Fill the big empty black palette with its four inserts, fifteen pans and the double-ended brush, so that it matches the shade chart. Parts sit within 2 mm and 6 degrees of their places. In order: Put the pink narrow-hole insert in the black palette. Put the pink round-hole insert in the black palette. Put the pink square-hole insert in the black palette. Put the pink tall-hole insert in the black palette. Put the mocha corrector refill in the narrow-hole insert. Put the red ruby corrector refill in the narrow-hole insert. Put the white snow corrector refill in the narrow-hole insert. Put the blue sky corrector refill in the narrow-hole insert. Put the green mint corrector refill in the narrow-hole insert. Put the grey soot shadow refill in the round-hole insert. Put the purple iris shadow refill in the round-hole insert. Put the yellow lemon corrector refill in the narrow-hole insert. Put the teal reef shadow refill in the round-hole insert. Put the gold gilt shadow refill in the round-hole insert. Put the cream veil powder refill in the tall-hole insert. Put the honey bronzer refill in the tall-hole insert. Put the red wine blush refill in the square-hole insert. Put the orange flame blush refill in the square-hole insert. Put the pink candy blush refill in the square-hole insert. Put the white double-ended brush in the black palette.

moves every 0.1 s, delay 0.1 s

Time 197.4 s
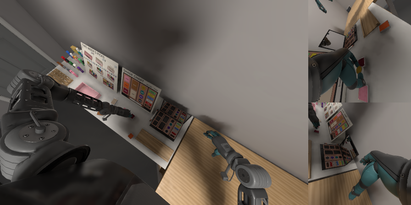C569 R582657248500600500482500598096t515488623i521606624m504606625r487607622e575625137 L450716308510595529405500531011t518472606i518435608m507456564r490458557e381591304 E535569

L540497495502504499500
L537498495502503499500
L535498494502503499500
L536497496502503499500
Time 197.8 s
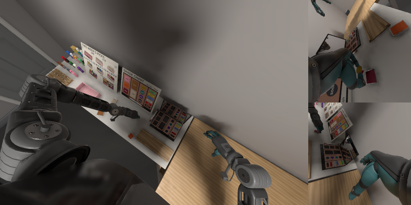C569 R582657248500600500483500598096t515488623i521606624m504606625r487607622e575625137 L465716306512594531406501535012t518472606i518435608m507455562r490457555e386596306 E535569

L545498494502504500500
L556498492502505500500
L565499492503506499500
L565500491502505499500
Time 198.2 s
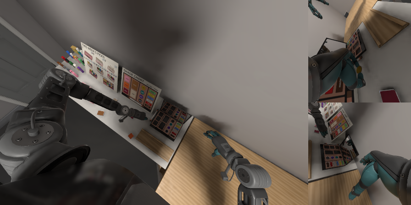C569 R582657248500600500483500598096t515488623i521606624m504606625r487607622e575625137 L484715304515593533409501540012t518472606i518435608m507455562r490457555e405599316 E535569

L564501491502505499500
L565500491503505499500
L565501491503506499500
L565502490502506500500
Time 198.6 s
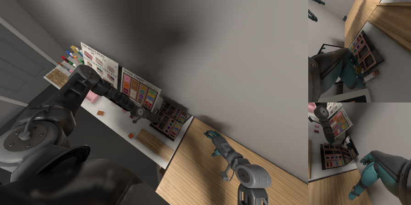C569 R582657248500600500482500598096t515488623i521606624m504606625r487607622e575625137 L513715300519592535412500548012t518472606i518435608m507455562r490457555e431601321 E535569

L560504492502505500500
L555504492502504499500
L544505493502504499500e537508488
L536504495501503499500
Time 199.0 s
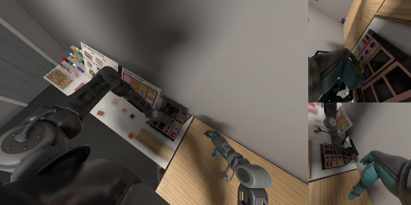C569 R582657248500600500482500598096t515488623i521606624m504606625r487607622e575625137 L533717297522591536415500553012t518472606i518435608m507455562r490457555e452603318 E535569

L524504497501502500500
L516504497
L507502499501501500500
L502501499
